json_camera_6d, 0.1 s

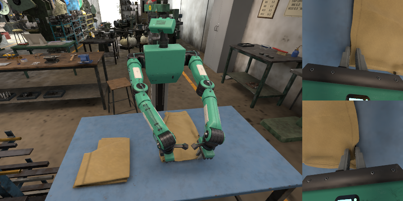R 104 336 863, 14 70 70, 12 69 -71, 14. L 279 327 873, -16 72 67, -11 -69 71, 14. Base. Camera 1564, -1 -84 -54
{"right": {"position": [0.104, 0.336, 0.863], "rotation": [0.983, -0.185, -0.019, 0.117, 0.694, -0.711], "gripper": 0.014}, "left": {"position": [0.279, 0.327, 0.873], "rotation": [-0.980, -0.037, -0.193, -0.115, -0.690, 0.714], "gripper": 0.014}, "base": [0.000, 0.000, 0.000]}

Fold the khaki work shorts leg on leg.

{"right": {"position": [0.103, 0.336, 0.864], "rotation": [0.983, -0.184, -0.020, 0.116, 0.697, -0.707], "gripper": 0.013}, "left": {"position": [0.279, 0.327, 0.875], "rotation": [-0.981, -0.037, -0.193, -0.114, -0.692, 0.713], "gripper": 0.013}, "base": [0.000, 0.000, 0.000]}
